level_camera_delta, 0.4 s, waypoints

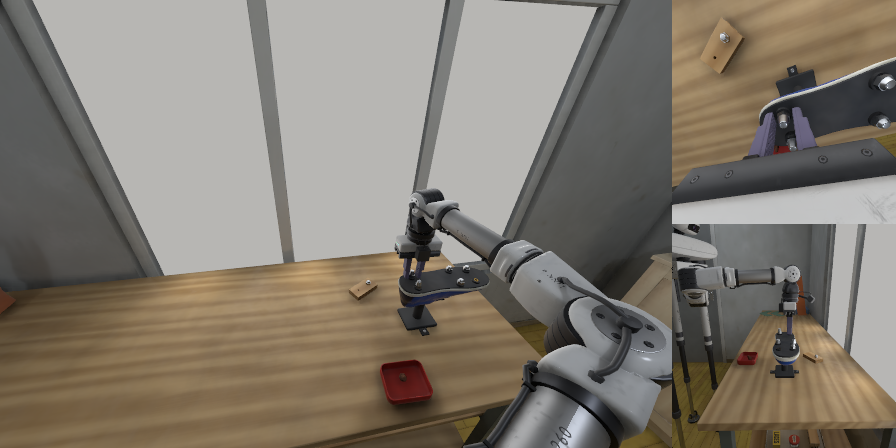R 223 449 511, 1 100 0, 100 -1 8, 25. Base. Camera 628, 0 49 87, 100 0 0

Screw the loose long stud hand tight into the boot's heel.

R499500500499397501500 B500500500
